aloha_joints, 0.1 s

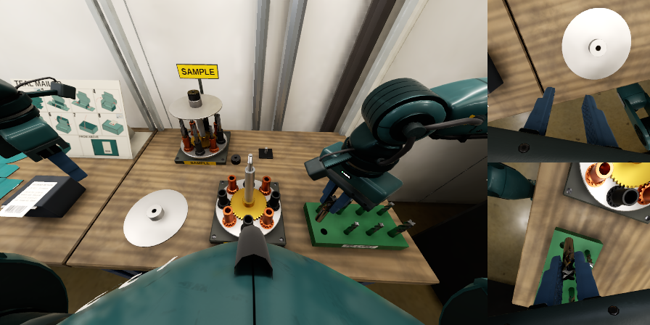R joints 125 51 -114 138 -72 78 -41, 294 -174 181, 0 0 -100, 86 51 0, 16. L joints 142 86 -122 124 -76 105 9, 320 371 231, 0 0 -100, -50 -87 0, 36. Torso joints 409. Base. Camera 110 3 487, 69 3 -72, 4 -100 0
[2.482, 1.504, -2.128, 2.163, -1.322, 1.825, 0.155, 0.33, 2.184, 0.897, -1.988, 2.405, -1.255, 1.358, -0.715, 0.14, 0.409, 0.000, 0.000, 0.000]

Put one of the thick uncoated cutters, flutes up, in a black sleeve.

[2.482, 1.506, -2.129, 2.164, -1.323, 1.825, 0.154, 0.33, 2.181, 0.708, -1.906, 2.329, -1.173, 1.330, -0.554, 0.00, 0.409, 0.000, 0.000, 0.000]
